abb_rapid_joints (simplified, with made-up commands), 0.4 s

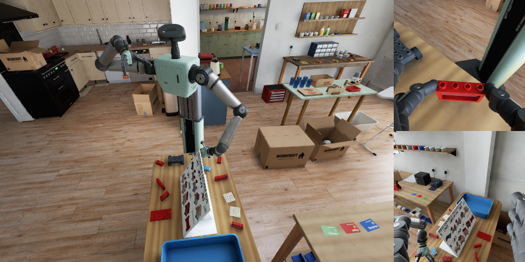R joints 97 51 -42 133 -58 6 -144, 431 2 1570, 41 86 -29, 90 -43 1, 126, tips 0 -75 145, 23 74 147, 0 74 147, -23 74 147. L joints 0 59 -39 85 -68 25 69, 234 266 863, -23 -79 -57, -96 29 -1, 57, tips 0 40 145, 23 -78 145, 0 -34 146, -23 -78 145. Torso joints 921. Base. Camera 1146 782 1883, -69 -40 -61, -48 88 -3
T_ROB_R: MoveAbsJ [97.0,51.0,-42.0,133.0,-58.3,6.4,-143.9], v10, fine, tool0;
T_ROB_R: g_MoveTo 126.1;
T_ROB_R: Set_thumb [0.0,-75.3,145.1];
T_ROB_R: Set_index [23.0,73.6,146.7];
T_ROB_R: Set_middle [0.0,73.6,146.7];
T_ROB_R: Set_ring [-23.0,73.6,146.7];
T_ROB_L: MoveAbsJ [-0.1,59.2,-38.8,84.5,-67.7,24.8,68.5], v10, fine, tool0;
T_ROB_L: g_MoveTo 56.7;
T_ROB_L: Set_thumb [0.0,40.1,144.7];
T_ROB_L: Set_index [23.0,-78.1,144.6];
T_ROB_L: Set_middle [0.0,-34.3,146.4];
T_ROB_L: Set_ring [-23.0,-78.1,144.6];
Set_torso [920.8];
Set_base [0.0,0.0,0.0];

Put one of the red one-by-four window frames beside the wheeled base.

T_ROB_L: MoveAbsJ [0.4,58.4,-39.4,83.4,-67.7,24.4,67.8], v20, fine, tool0;
T_ROB_L: g_MoveTo 41.8;
T_ROB_L: Set_thumb [0.0,10.0,137.0];
T_ROB_L: Set_index [23.0,-77.8,144.7];
T_ROB_L: Set_middle [0.0,7.8,129.5];
T_ROB_L: Set_ring [-23.0,-77.8,144.7];
Set_base [0.1,0.1,0.0];
